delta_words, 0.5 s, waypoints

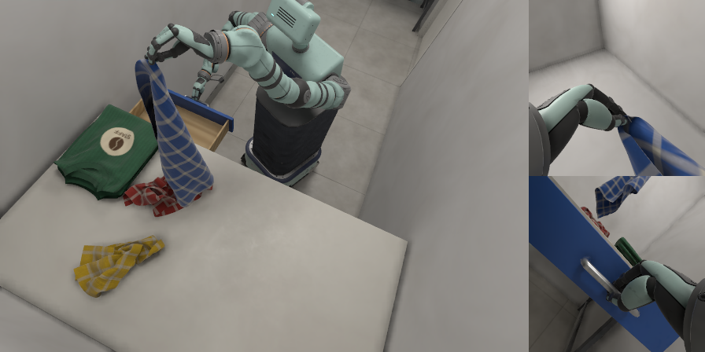R -225 1163 983, -26 79 -56, -33 -61 -72, 0, tips 14 34 103, 18 44 106, 7 43 104. L -176 425 458, -81 35 -47, 30 94 18, 0, tips 13 -35 105, 17 -42 105, 4 -40 104. Base. Camera 1898, 9 89 45, 99 -10 0

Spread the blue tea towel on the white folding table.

R right 14 up 4 away 31 tipaway 0t504530481i497475485m498491495 L right 1 up 1 away 2 tipaway 0t506462476i498522487m500510494 B500500500
